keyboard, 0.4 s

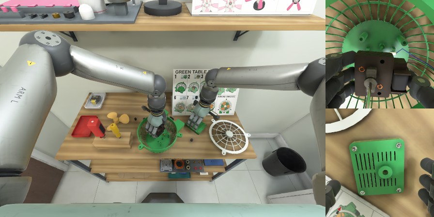R 211 624 427, -1 100 1, -70 0 -72, 106, tips 0 -63 145, 23 61 147, 0 61 147, -23 61 147. L -27 597 354, -1 100 0, 67 0 75, 60, tips 0 41 145, 23 -37 146, 0 -37 147, -23 -37 147. Base. Head 0 50. Camera 693, 0 77 64, 100 0 0

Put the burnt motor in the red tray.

L> a73 r48 w26 q7 x14
